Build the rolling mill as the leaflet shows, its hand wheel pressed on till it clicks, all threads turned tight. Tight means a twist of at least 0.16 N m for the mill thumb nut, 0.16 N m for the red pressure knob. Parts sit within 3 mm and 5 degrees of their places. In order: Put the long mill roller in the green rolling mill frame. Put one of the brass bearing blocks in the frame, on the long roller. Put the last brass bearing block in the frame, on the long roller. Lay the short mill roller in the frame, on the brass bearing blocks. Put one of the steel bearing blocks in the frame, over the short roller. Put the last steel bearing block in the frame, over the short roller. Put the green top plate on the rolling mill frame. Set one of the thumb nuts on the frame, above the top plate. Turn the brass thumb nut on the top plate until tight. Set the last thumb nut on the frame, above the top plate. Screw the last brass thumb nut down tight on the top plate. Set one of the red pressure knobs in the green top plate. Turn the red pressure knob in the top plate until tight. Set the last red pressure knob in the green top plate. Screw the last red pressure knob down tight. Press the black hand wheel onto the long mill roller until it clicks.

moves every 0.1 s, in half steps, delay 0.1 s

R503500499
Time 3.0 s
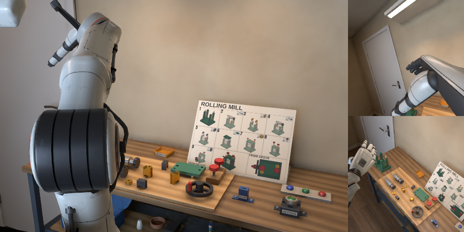C516 R420518504429546553533456583136t521485675i530648677m506649678r482650673l460647646e471538346

R503494499
R501480498e500482500
R500464500e500464500
R503452499e500456500
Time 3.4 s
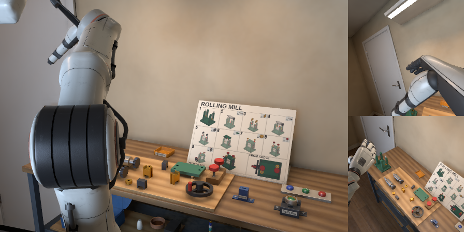C516 R420515504429546553533456583136t521484675i530648677m506649678r482650673l460647646e471537346

R503450499e499458502
R503452499e499458502
R500456500e499458502
R502460501e500460500
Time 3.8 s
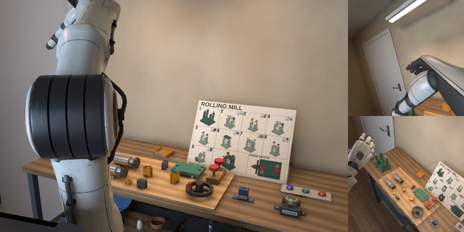C516 R420504504429546553533456583136t521484675i530648677m506649678r482650673l460647646e471528346

R503462499e500460500
R503470499e500462496
Re502474496
hold
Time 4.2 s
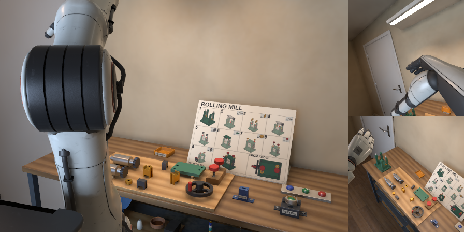C516 R420497504429546553533456583136t521484675i530648677m506649678r482650673l460647646e471519346

hold
hold
hold
hold
B502505499
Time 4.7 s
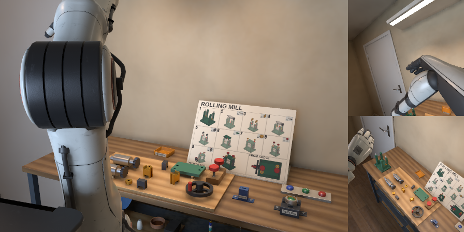C516 R420497504429546553533456583136t521484675i530648677m506649678r482650673l460647646e471518346

B506513496
B511524492
B516534489
R496500505 B520542487
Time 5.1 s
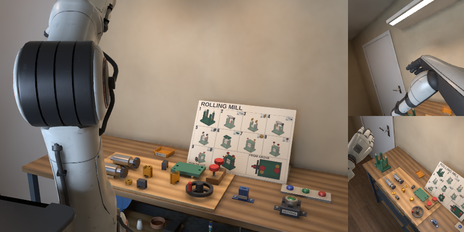C516 R418497507429546554535456583136t521484675i530648677m506649678r482650673l460647646e466518349

B522548485
B525555483
B527558482
B528560481
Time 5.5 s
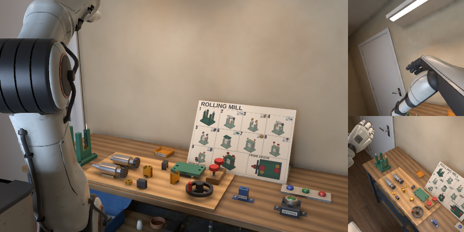C516 R407497525432546557538456581136t521484675i530648677m506649678r482650673l460647646e449518364

B528559481
B526556482
B525553483
B523549484
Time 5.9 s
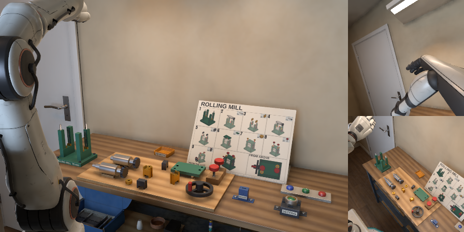C516 R395497547435546561543456579136t521484675i530648677m506649678r482650673l460647646e428518384

B519541487
B515533489
B510523492
B506514496
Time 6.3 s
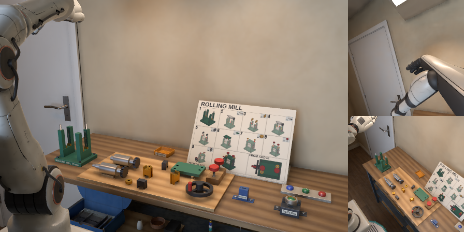C516 R387497564438546563546456577136t521484675i530648677m506649678r482650673l460647646e413518399

hold
hold
hold
hold
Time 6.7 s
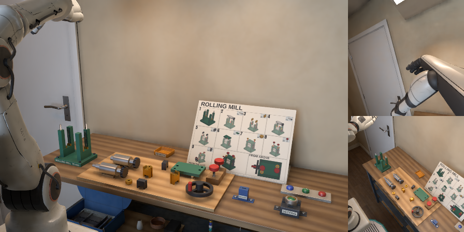C516 R386497566438546564546456577136t521484675i530648677m506649678r482650673l460647646e410518402

hold
hold
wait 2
Ri501500500r500493501l500499500
Ri502500500m501500500r500461498l502479508
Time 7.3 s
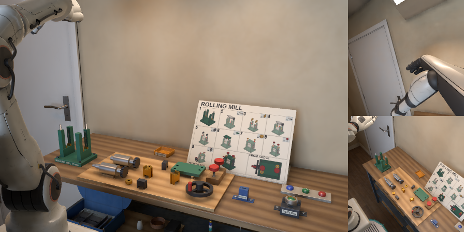C516 R386497566438546564546456577136t521484675i530648677m506649678r482650673l460647646e410518402

Ri503500500m503500500r502416467l507436502
Rr503418431l510412468
Rr503451426l507433435
Ri501500500m501500500r501489455l503473440
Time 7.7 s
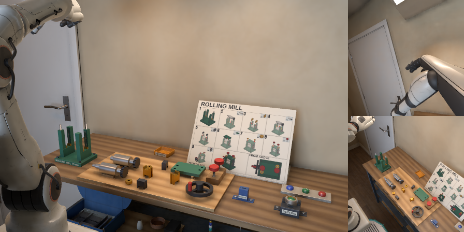C516 R386497566438546564546456577136t521484675i533648677m508649678r484568641l467582647e410518402

Rr501500486l500499468
Rr501501496
R502504501498500499500t500504501i500493501m500496500l501500496
R501518503496500498500t500510501i500487501m500490500
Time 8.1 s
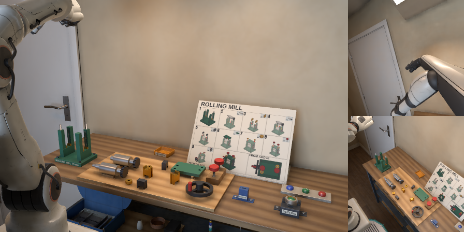C516 R386497566438546564546456577136t521484675i534648677m509649678r486557596l469555587e410518402

R501538507491500496500t500511501i500486500m500488500
R502562514486500493500t500513500i500489500m500488500
R503584517480500490500t500512500i500489500m500488500
R506604516475502488500t500513500i500487500m500488500
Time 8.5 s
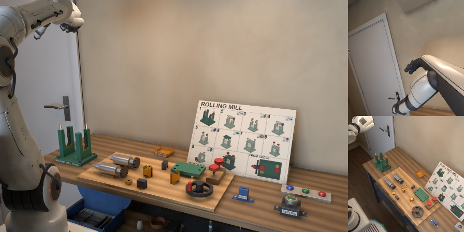C516 R386505568440552561545460580117t522497677i533632678m509637678r486557594l470555585e411517403

R510614511472504484500t500513500i500488500m500488500
R514620509470504483500t500512500i500488500m500488500
R515620505468504483500t500511500i500488500m500488500
R520618501469504481500t500510500i500495500m500488500
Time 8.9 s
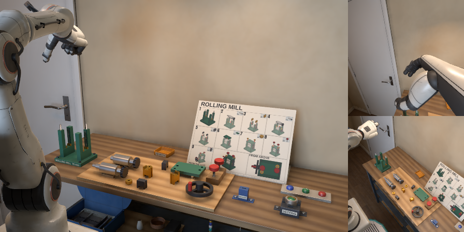C516 R388531570447569549544472586086t522513677i533618678m509622678r486557594l470555585e411516407

R527618495470506479500t500509500i500495500m500495500
R531616491470506479500t500502500m500495500
R534616485471508477500t500502500i500497500m500497500
R537610482472508475500t500501500m500498500
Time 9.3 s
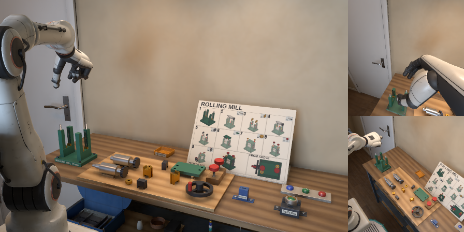C516 R394558569460585533544486589066t522523677i533609678m509612678r486557594l470555585e412514413

R542608478473508474500t500514498i500493499m500494498r499500497l500501498
R550606475474510472500t500502500i500499500m500499500r499500500l500501500
R556606471474510470500i500501500l500500501
R559600469474510466500
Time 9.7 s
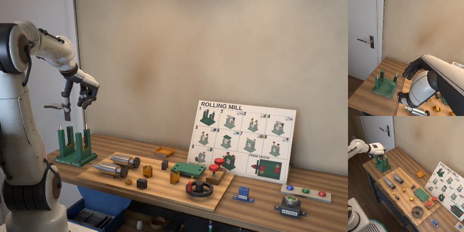C516 R404583564478596517548495587054t522531676i533604678m509606677r486557592l469556583e412513419

R565594467476512462500
R572590466480512459500l501500500
R575584469483510456500
R573576473487506454500
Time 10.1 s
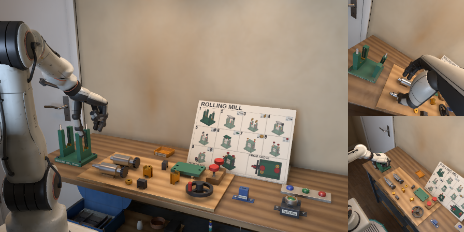C516 R419605556505600500555497584062t522525677i533608678m509608678r485557594l469555585e412512426

R563568479489504457500
R548558488495502464500
R535550492500500473500
R518538495501498485500
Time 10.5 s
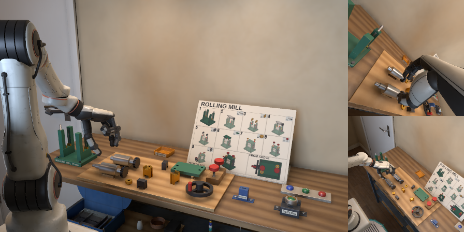C516 R435620551534594492556487582062t522525677i533608678m509608678r485557594l470555585e411511437

R507526495
hold
hold
hold
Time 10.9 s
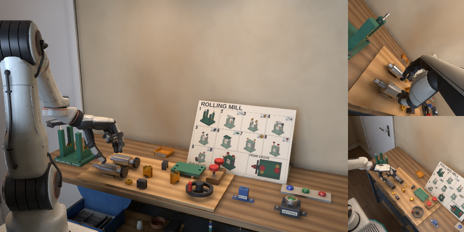C516 R437625550541591493554483582062t522525677i533608678m509608678r485557594l470555585e410511441

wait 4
R504498497
hold
hold
hold
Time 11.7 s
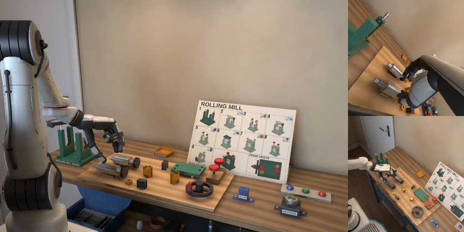C516 R438625550541591493554483582062t522525677i533608678m509608678r485557594l470555585e411511441

R499510493498498499500
R500524487
R501538485
R500546487
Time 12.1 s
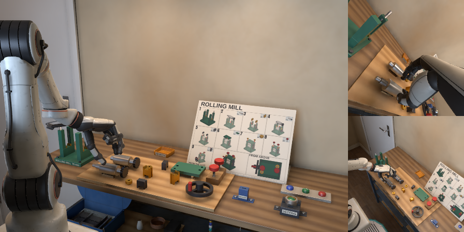C516 R437628549541591492553483583062t522525677i533608678m509608678r485557594l470555585e410511442

R499548493
R502542496t500503500i500498500m500497500
R501530498t500505500i500495500m500495500
R501518498m500495500
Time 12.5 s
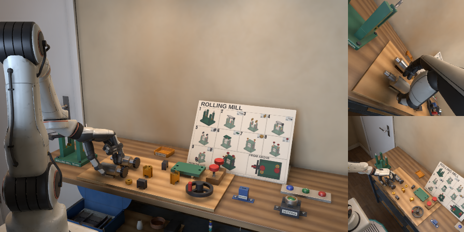C516 R437638547541591492553483583061t522525677i533608678m509608678r485557594l470555585e409512448

R501508498t500504500i500495500m500496500
Rt500509499i500496500m500495499r500500498l500500499
Rt501523495i499490498m500489497r500500496l501500496
Rt502525494i499489498m500488496r500500496
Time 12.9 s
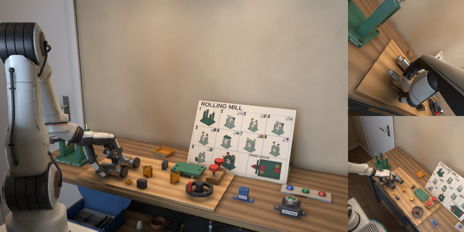C516 R437641548541591492553483583049t522532676i533601678m509602678r485557594l470555585e409513450

Rt503530490i499486496m499483494r500500496l501501496
Rt503535487i498484495m499479492r500500496l501501496
Rt503538487i498481495m499476492r500501496
Ri498481495r500501496l501501497
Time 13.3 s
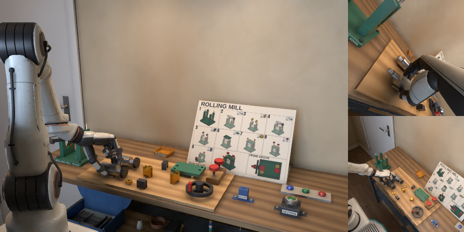C516 R437641547541591492553483583037t522540675i533597677m509600677r486557589l470556580e409513450

Rt503537486r500501496l500501497
Rt503538486r500501496l500501497
hold
Rr500501497l500501497
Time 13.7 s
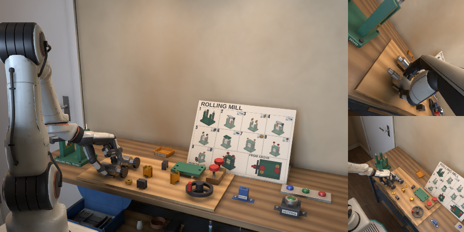C516 R437640548541591492553483583037t522540675i533596677m509600678r486558584l470558576e409513450

R501490498
R499478497r499502498l500501498
R498460499
R496442503
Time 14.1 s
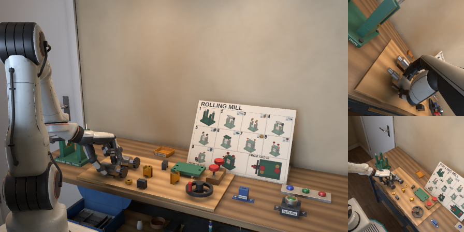C516 R437639547541591492553484583037t524539676i533596677m509598678r486559581l469559573e409512449

R489424510503498499500t500540485m499479492r500502499
R481418517
R465418532505500498500
R452424544506500496500
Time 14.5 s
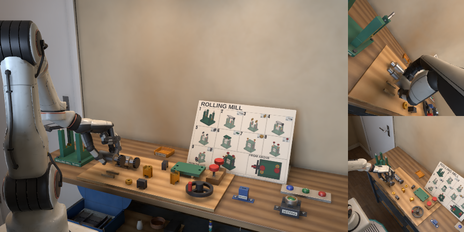C516 R435626550542591493552482583037t524539676i533596677m509598678r486561580l469559572e410511441

R441428554506500496500
R437432556506500496500
R434436559506498496500
R433440561506498496500t499540485
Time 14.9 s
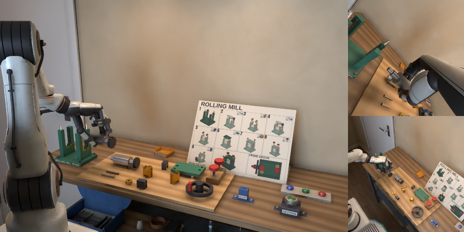C516 R423611561544590497552477582037t524539676i533596677m509598678r486561580l469559572e409512445

R430446562508500497500
R428452563508498497500
R429458566508498497500
R432462563508498497500
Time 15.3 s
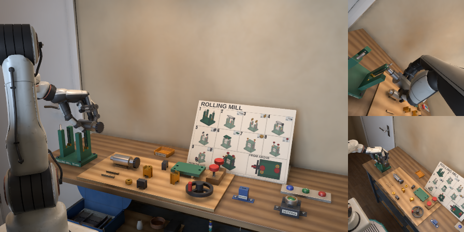C516 R408601575547588501551472581037t524539676i533596677m509598678r486561580l469559572e403514455

R438472555506498496500
R446482547505498498500
R458498537504500500500
R469510527504498500500t498540485i498483495
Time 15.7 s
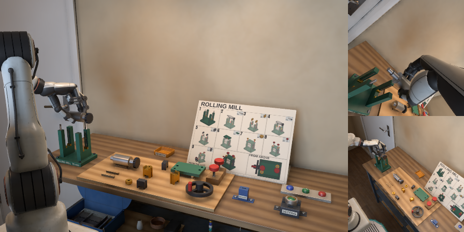C516 R395597588549587505550468581037t524539676i533595677m509598678r486561580l469559572e395519467

R481520515
R490524506
R496518498502500501500
R499510497
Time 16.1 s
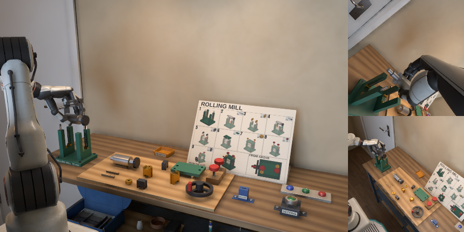C516 R390602593549587506549467580037t523539676i533595677m509598678r486561580l469559572e392522473

R499502497
R502498496
R502494496
hold
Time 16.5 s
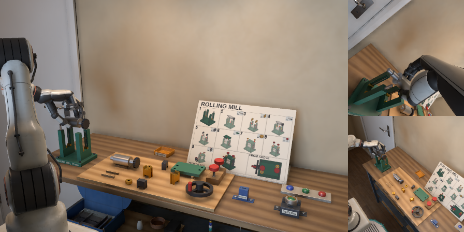C516 R390605593549587506549466580037t523539676i533595677m509598678r486561580l469559572e391522473

R499492497
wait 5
R498490495
hold
R500490496
